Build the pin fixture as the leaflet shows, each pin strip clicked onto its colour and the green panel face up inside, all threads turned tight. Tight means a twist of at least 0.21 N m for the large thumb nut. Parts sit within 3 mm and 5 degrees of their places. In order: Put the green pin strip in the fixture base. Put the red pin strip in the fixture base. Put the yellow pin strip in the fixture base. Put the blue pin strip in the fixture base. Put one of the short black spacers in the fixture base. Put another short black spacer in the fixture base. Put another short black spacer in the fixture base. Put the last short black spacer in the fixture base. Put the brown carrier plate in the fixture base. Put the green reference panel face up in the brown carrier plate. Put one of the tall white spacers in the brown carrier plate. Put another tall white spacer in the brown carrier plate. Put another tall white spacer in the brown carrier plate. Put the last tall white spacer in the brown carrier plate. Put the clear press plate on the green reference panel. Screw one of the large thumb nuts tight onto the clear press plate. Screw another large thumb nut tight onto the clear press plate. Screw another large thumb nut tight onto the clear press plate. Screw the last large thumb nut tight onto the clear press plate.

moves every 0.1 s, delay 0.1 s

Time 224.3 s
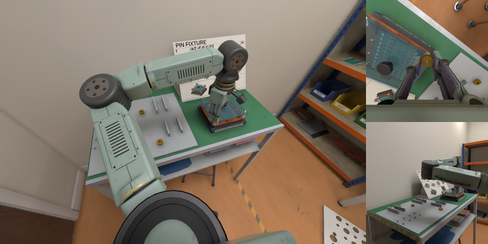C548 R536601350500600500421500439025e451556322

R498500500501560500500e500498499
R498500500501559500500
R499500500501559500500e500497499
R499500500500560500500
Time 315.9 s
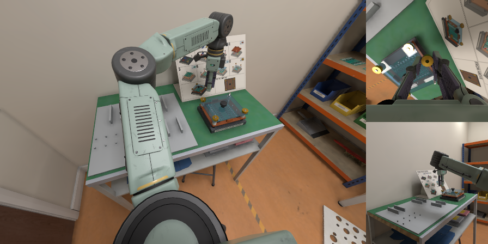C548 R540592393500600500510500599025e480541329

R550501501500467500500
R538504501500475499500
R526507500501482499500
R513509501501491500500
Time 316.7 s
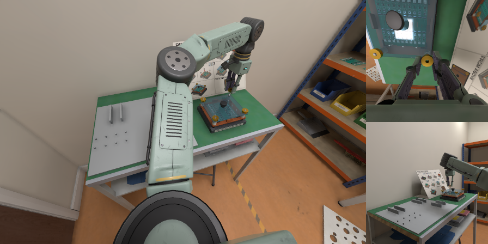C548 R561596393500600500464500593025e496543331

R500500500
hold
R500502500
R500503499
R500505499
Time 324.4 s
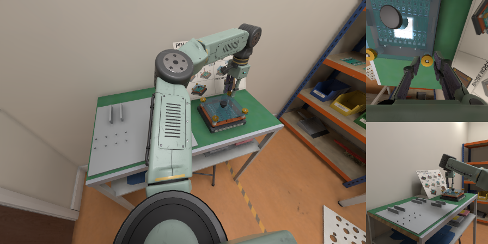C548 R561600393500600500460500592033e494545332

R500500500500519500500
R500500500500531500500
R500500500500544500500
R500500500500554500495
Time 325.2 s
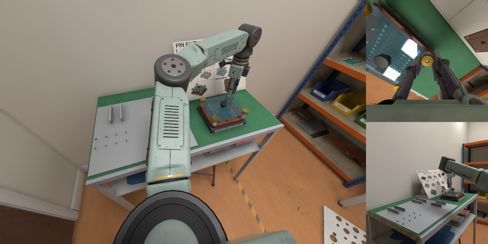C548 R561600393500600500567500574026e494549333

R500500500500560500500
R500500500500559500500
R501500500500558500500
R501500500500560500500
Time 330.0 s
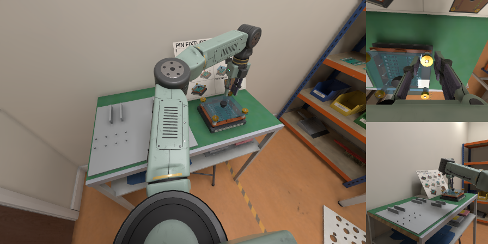C548 R561601393500600500584500555034e494550334

R500500500500440500500
R500500500500439500500
R500500500500439500500
R500499500500438500500
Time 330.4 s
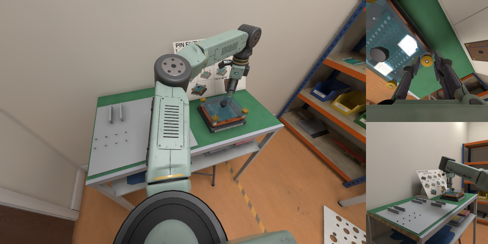C548 R561601393500600500513500599034e494547333

R500500500500444500500
R500500500500464500500
R500500500500486500500
R500500500500497500500
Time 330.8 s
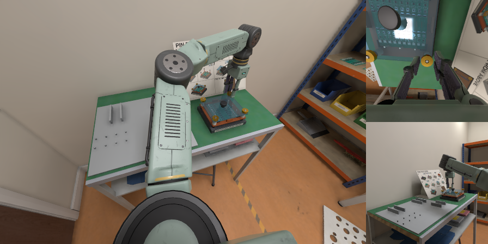C548 R561601393500600500460500592034e494545332

hold
hold
R500500500500503500489
R500500500500508500500
R500500500500519500500
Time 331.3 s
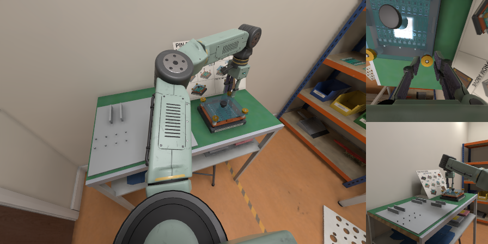C548 R561601393500600500462500593032e494545332

R500500500500531500500
R500500500500545500500
R500500500500554500500
R500500500500559500495
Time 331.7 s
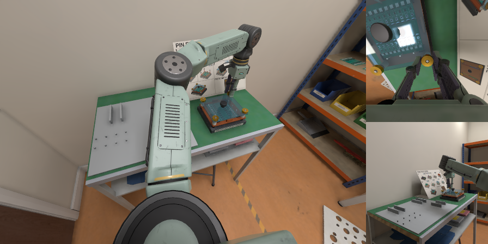C548 R561601393500600500511500599026e494547333

R500500500500559500500
R500500501500560500500
R500500501500560500500
R500500500500559500500
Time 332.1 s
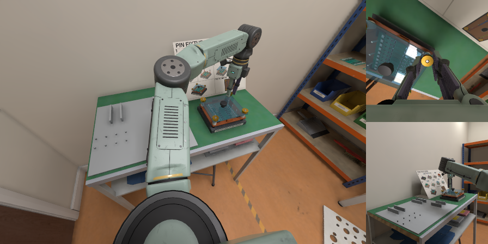C548 R561601393500600500581500558026e493550334

R500500500500560500500
R501500500500559500500
R501500500500558500500
R501500500500559500500
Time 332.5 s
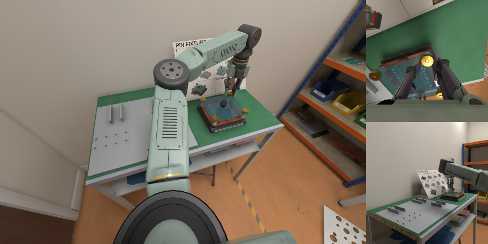C548 R561601393500600500597500478026e493552334

R501500500500559500500
R501500500500560500500
R501500500500560500500
R501500499500560500500
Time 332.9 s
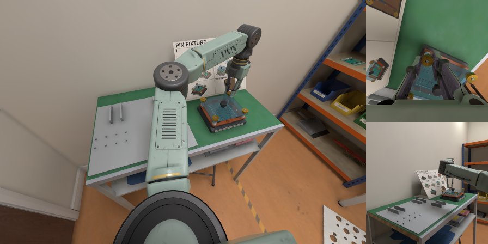C548 R561601393500600500549500413026e493554335

R501500499500560500500
R501500499500560500500
R500500499500559500500
R500500499500560500500
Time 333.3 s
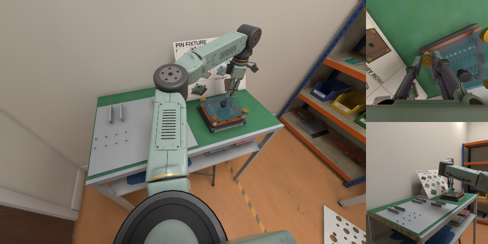C548 R561601393500600500467500406026e493555335

R500500499500560500500
R500500499500559500500
R500500499500559500500
R500500499500559500500
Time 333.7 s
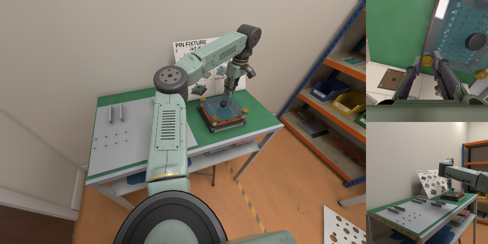C548 R561601393500600500408500461026e493557335

R500500499500561500500
R499500499500560500500
R499500499500555500500
R499500500500537500500
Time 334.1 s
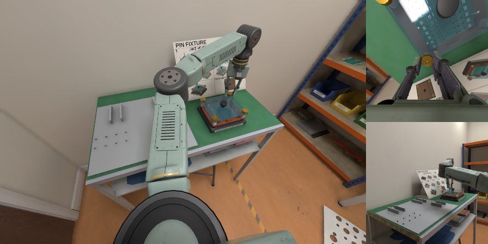C548 R561601393500600500410500543026e493558336

hold
hold
hold
R499500500500491501510
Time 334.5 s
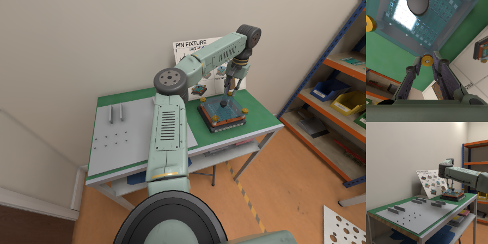C548 R561601393500600500422500562026e493558336

R499500500500480501508
R499500500500463500500
R500500500500448500500
R501500500500440500500
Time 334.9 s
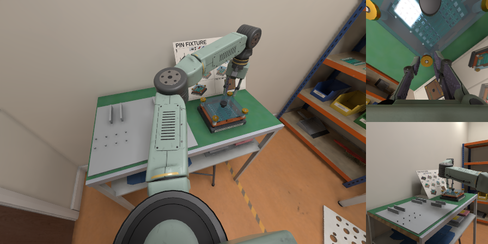C548 R561601393500600500404500529034e493557336

R501500500500440500500
R500500500500439500500
R500500500500439500500
R500500500500439500500
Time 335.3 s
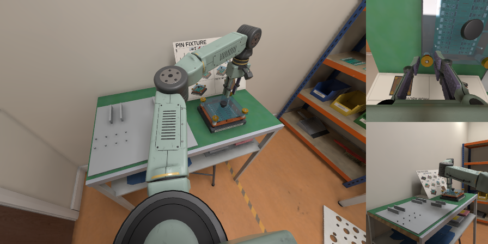C548 R561601393499600500416499446034e493556335

R500500500500439500500
R500500500500440500500
R500500500500438500500
R500500500500439500500e498500499
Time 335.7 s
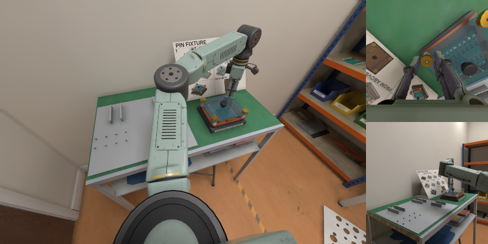C548 R561601393500600500487500401034e493554335

R500500500500439500500
R500500500500438500500
R500499500501438500500
R500500500501438500500
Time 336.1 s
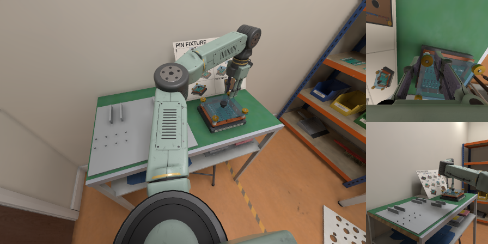C548 R561601393500600500566500425034e493553335

R500500500500438500500
R500500500499439500500
R500500500500440500500
R500500500500438500500
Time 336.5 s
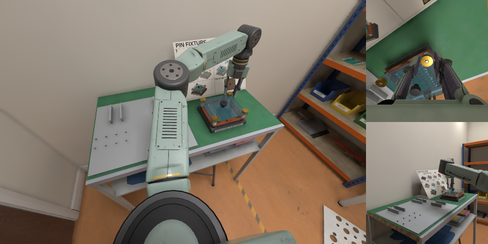C548 R561601393500600500600500503034e493551334

R500500499500439500500
R500500500500439500500
R500499500500440500500
R500500500500440500500
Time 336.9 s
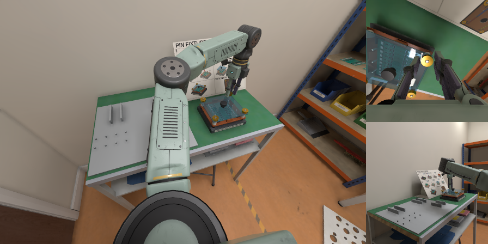C548 R561601393500600500562500579034e494548333

R500500500500440500500
R500500500500440500500
R500500500500443500500
R500500500500463500500
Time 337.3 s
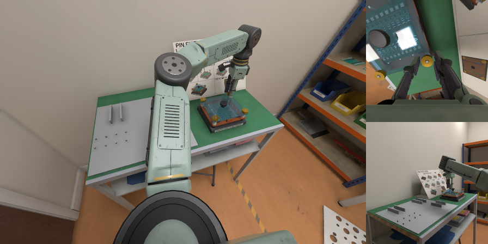C548 R561601393500600500482500598034e494546332

R500500500500484500500
hold
R500500500
R500500500500501500489
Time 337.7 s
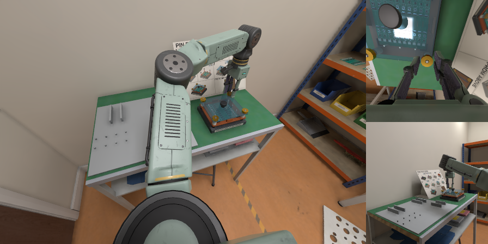C548 R561601393500600500459500591034e494545332

R500500500500503500500
R500500500500508500500
R500500500500519500500
R500500500500532500500
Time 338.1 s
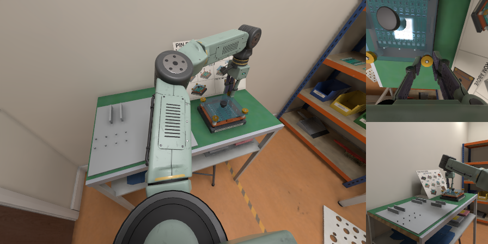C548 R561601393500600500472500596026e494546332

R500500500500544500500
R500500500500553500495
R500500500500558500500
R500500500500559500500
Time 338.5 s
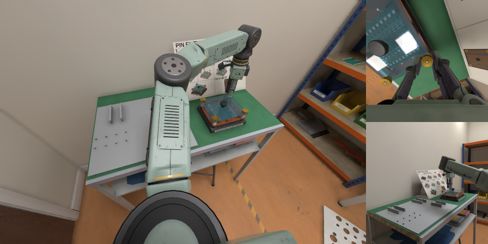C548 R561601393500600500541500591026e494548333

R500500500500559500500
R500500500500559500500
R500500500500560500500
R500500500500559500500
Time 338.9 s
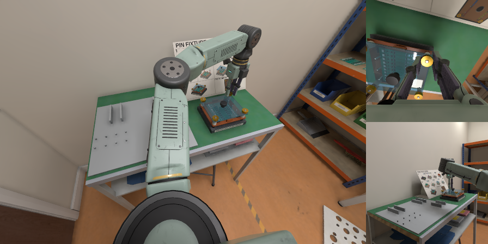C548 R561601393500600500595500531026e493550334

R500500500500560500500
R500500500500561500500
R500500500500560500500
R500500500500558500500
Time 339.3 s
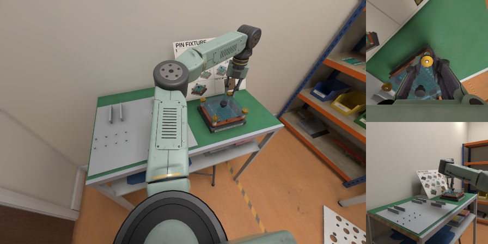C548 R561601393500600500586500449026e493553335

R500500500500559500500
R500500500500560500500
R500500500500560500500
R500500500500560500500
